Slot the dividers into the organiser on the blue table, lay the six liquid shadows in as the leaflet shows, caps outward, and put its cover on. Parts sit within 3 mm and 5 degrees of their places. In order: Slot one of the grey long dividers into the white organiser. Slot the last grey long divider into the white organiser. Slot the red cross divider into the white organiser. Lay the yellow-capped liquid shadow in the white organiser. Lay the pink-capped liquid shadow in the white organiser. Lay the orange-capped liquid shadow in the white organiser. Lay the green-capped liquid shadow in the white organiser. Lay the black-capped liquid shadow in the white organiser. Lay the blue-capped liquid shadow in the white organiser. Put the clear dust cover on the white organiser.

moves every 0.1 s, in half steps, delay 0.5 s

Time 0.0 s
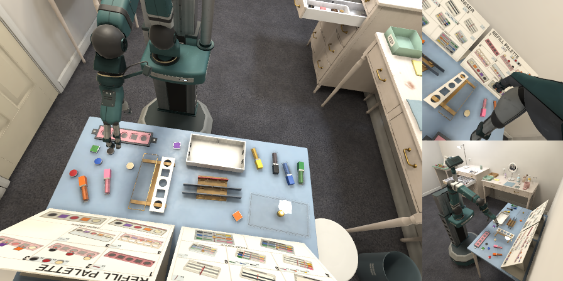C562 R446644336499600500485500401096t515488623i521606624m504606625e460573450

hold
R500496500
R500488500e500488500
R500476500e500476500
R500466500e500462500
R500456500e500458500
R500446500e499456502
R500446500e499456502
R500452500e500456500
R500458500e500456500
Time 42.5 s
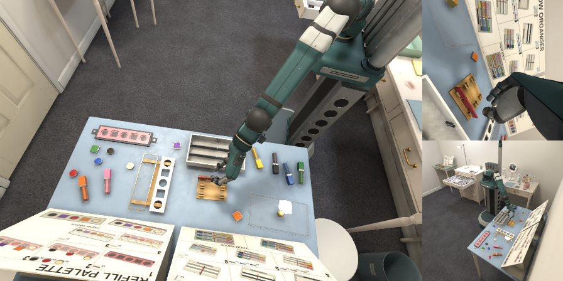C562 R520680314446584504492500400014t515532624i521561625m504562625e594582396

hold
hold
hold
hold
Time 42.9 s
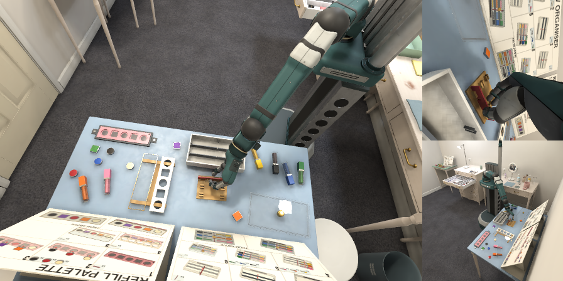C562 R519692314446584505492500400014t515532624i521561625m504562625e592592395

Rt500504500i500497500m500495500
hold
Rt500504500m500495500
Rt500503500i500497500m501495500
Rt500503500m500495500
Rt500503501i500497501m500495500
Rt500499501i500497501m500499500
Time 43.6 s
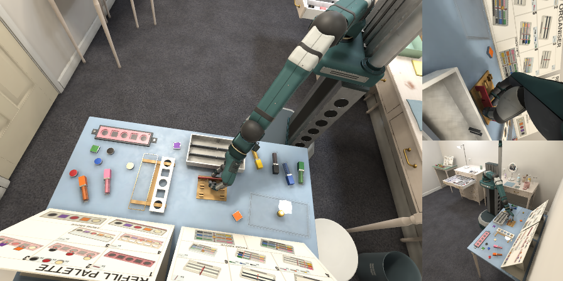C562 R519694314446584505492500400013t515533624i521561625m504561625e592594394

Rt500499500i500495500
Rt500505498i500498499m500498499
Rt501510497i500496498m500496498
Rt501514496i499494497m500494498
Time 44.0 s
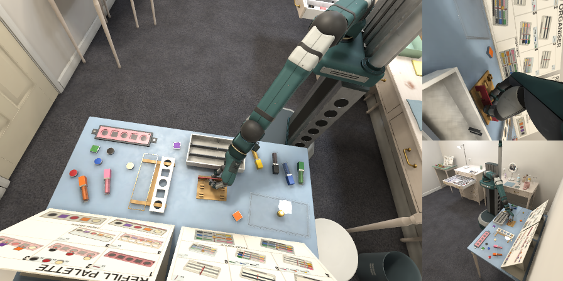C562 R519694314446584505492500400004t515537624i521557625m504555625e592594394

Rt501514496i499493497
Rm501494497
hold
Rt501513495
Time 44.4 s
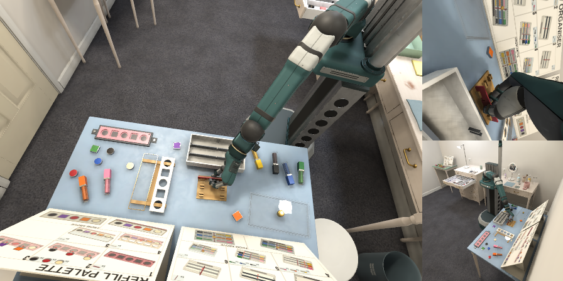C562 R519694314446584505492500400001t515537625i521553625m504553626e592594394

hold
hold
hold
R500480500
R500460500
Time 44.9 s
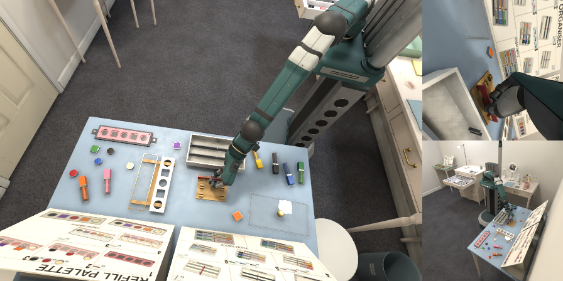C562 R519694314446584504492500400000t515539625i520553625m504552626e592594394

R500448500
R501452503
R499460502
R499472502
hold
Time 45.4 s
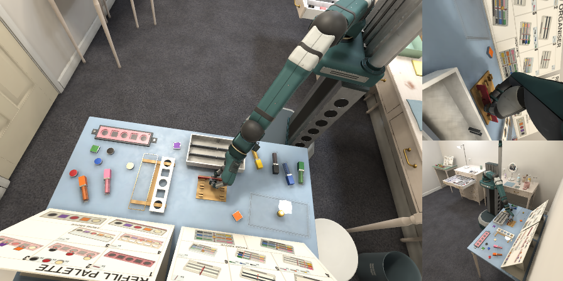C562 R519693314446584505492500400000t515539624i520553625m504552625e592593394

R500496500
hold
hold
R527498500501496503500
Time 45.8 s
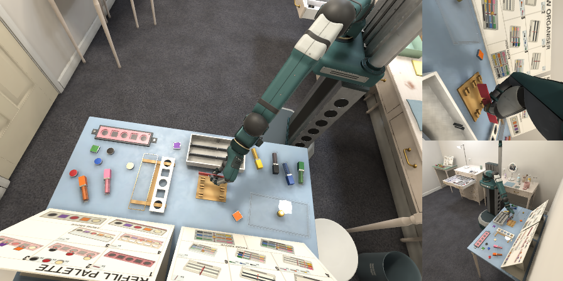C562 R519683314446584504492500400000t515540624i520553625m504552625e593586396

R555498498501490503500
R585496496502486505500
R601498495502482505500
R607498496504480506500
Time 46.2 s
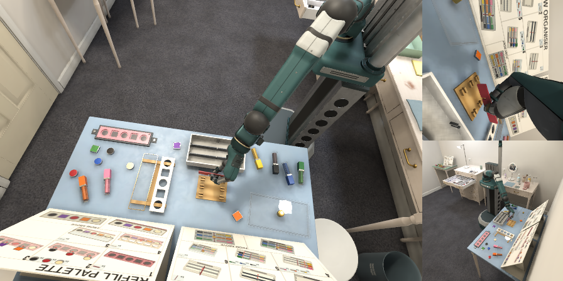C562 R519682314446584504492500400000t515540624i520553625m504552625e593585396

R610498495504478506500
R610498495502478505500
R607500496502480505500
R596500497502480505500
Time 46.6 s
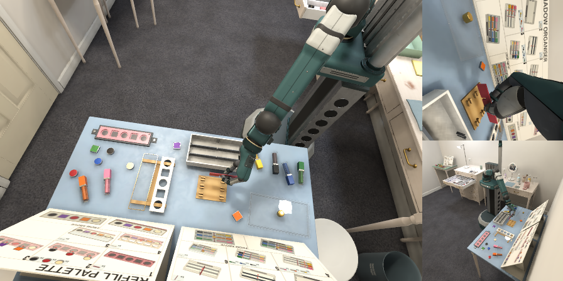C562 R531681313444583501499501400000t515540624i520553625m504552625e597579395

R585498496502482505500
R567498496501486503500
R551500497501490503500
R530502499
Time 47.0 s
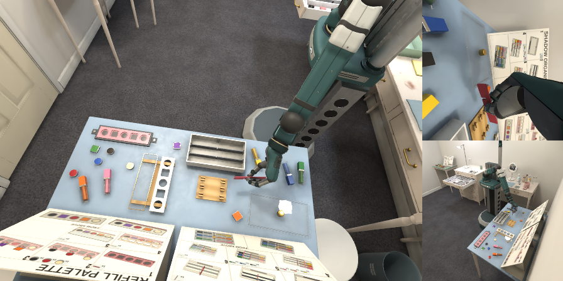C562 R553681312440580493515502401000t515540624i520553625m504552625e606570394

R512500499500498500500
hold
hold
hold
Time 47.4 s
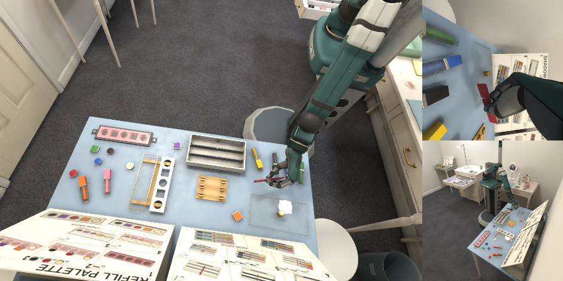C562 R569680311439578487526504403000t515540624i520553625m504552625e614566393

Rt500512496m500493497 B502500500
B507500501
B513500503
B519500504
B524500505
B529500506
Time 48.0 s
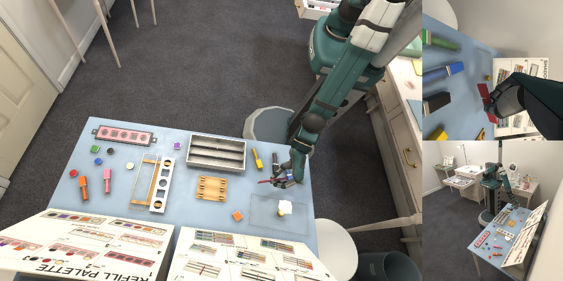C562 R571681310439578486527504404000t515540624i520553625m504552625e615565392

B534500507
B540500508
B545500509
B549501510
